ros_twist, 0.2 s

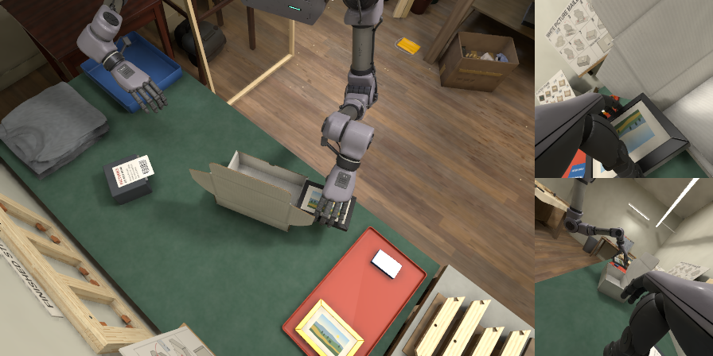R 404 -280 183, 9 33 -94, 25 91 34, 75, tips 15 2 124, 25 92 125, 5 92 125, -15 92 122, -37 89 109. L 497 331 120, 10 0 -99, -99 0 -10, 96, tips 17 10 123, 27 -117 118, 5 -117 119, -17 -117 116, -41 -106 100. Base. Camera 912 282 1047, -41 -13 -90, -37 93 3

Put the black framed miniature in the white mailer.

right_twist: {linear: {x: 0.000, y: 0.000, z: 0.000}, angular: {x: 0.00, y: 0.00, z: 0.00}}
right_gripper: {position: 0.075}
right_thumb: {thumb_x: 0.000, thumb_y: 0.000, thumb_z: 0.000}
right_index: {index_x: 0.000, index_y: 0.000, index_z: 0.000}
right_middle: {middle_x: 0.000, middle_y: 0.000, middle_z: 0.000}
right_ring: {ring_x: 0.000, ring_y: 0.000, ring_z: 0.000}
right_little: {little_x: 0.000, little_y: 0.000, little_z: 0.000}
left_twist: {linear: {x: 0.000, y: 0.000, z: 0.000}, angular: {x: 0.00, y: 0.00, z: 0.00}}
left_gripper: {position: 0.096}
left_thumb: {thumb_x: 0.000, thumb_y: 0.000, thumb_z: 0.000}
left_index: {index_x: 0.000, index_y: 0.000, index_z: 0.000}
left_middle: {middle_x: 0.000, middle_y: 0.000, middle_z: 0.000}
left_ring: {ring_x: 0.000, ring_y: 0.000, ring_z: 0.000}
left_little: {little_x: 0.000, little_y: 0.000, little_z: 0.000}
cmd_vel: {linear: {x: -0.005, y: -0.291}, angular: {z: 0.01}}
